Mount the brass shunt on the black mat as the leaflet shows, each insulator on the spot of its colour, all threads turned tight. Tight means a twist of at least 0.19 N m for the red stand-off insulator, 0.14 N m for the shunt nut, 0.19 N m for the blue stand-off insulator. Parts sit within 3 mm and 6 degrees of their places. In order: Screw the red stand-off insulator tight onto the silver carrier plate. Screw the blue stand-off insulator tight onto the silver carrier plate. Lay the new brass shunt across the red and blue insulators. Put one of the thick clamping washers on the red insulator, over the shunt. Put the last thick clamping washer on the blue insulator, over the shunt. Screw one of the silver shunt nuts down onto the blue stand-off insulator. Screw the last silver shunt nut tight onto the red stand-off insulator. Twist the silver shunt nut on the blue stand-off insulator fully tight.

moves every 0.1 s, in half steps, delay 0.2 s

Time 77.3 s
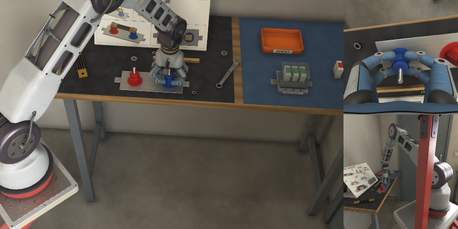C551 R506804536500600500401500513015t519483630i518515630m482515630r482484630e462672488

R500500500500610500500t500505497i500493496m500491495r500509496
R500500500500610500500i500491495m500489495r500510495
R498498501500610500500t500506496i500490494m500488494r500511494
R498498501500610500500t500507496r500512494
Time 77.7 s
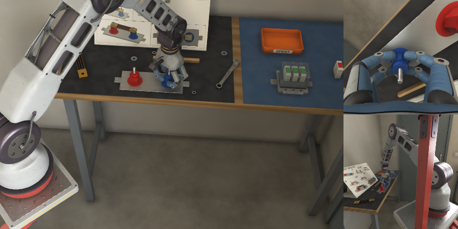C551 R506804536500600500425500566015t519483630i518514630m482515630r482484630e462672488

R498498501500610500500i500490494
R498498501500610500500
R498498501500610500500
R498498501500610500500
